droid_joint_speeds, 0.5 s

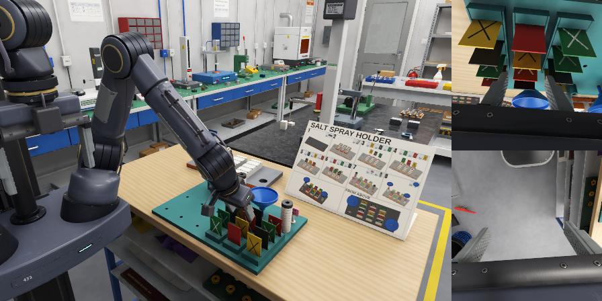R joints -44 19 -3 80 -14 94 42, 375 -30 381, 0 0 -100, 0 100 0, 110. L joints -25 37 -44 104 -37 43 107, 449 390 119, 0 50 -87, -100 -1 0, 55. Torso joints 578. Base. Camera 869 -176 601, -60 70 -39, 76 65 0

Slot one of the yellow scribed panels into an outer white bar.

[0.00, 0.00, 0.00, 0.00, 0.00, 0.00, 0.00, 0.00, 0.07, 0.17, 0.01, 0.02, 0.01, -0.17, 0.08, 0.87, 0.000, 0.000, 0.000, 0.000]
